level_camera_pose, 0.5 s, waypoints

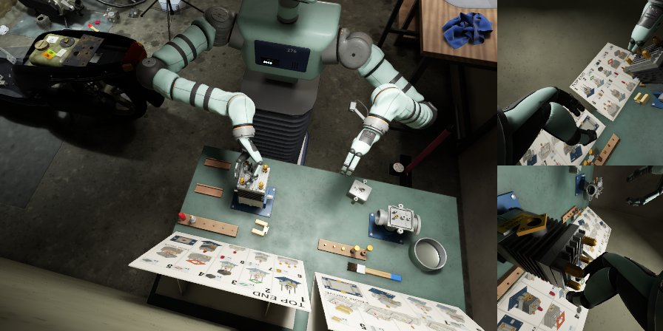R -26 767 357, -45 54 -71, 85 0 -53, 12, tips 12 22 104, 13 57 106, 5 36 63. L 264 727 372, -23 90 -37, 46 43 78, 37, tips 12 -14 105, 17 -64 105, 4 -64 106. Base. Camera 969, -1 89 46, 100 1 0
R494692339455554429585500447012t500500500i500500500m500500500 L566682343477590463546543578037t500500500i500500500m500500500 B500500500

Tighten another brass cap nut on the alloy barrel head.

R493692339485555418598500482012t500499501 L566682343478590463546543578037
